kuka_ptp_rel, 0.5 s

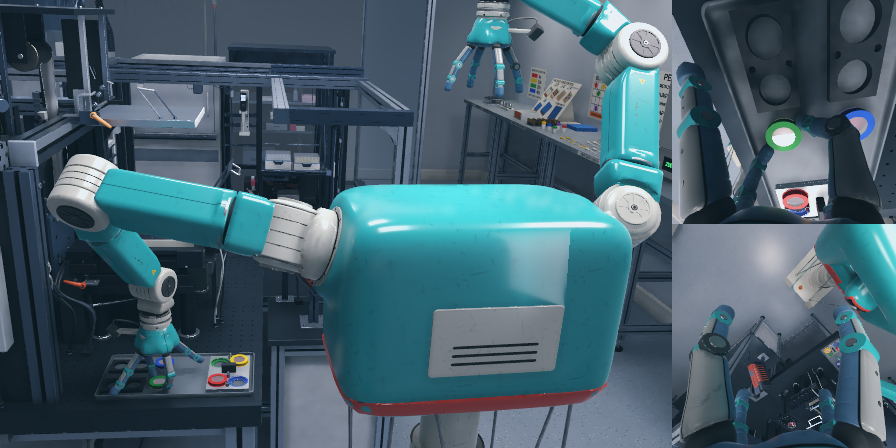R joints 141 52 -82 77 140 -115 -24, 330 -131 617, 0 0 -100, 0 100 0, 126, tips 0 -73 123, 72 0 123, 0 72 123, -72 0 123. L joints 70 94 -116 111 -97 38 64, 295 507 20, 0 -1 -100, 84 54 0, 39, tips 0 26 123, 94 0 110, 0 -26 123, -94 0 110. Torso joints 448. Base. Camera -838 365 740, 93 -17 -32, -17 -99 4

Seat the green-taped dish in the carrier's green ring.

L: PTP_REL {A1 -0.15, A2 -0.08, A3 -0.04, A4 0.01, A5 -0.22, A6 -0.16, A7 0.19}
L: GRIP(20.0)
L: SET_thumb({thumb_x 0.0, thumb_y -3.4, thumb_z -1.8})
L: SET_index({index_x -5.0, index_y 0.0, index_z 4.4})
L: SET_middle({middle_x 0.0, middle_y 4.5, middle_z -2.6})
L: SET_ring({ring_x 5.7, ring_y 0.0, ring_z 5.0})
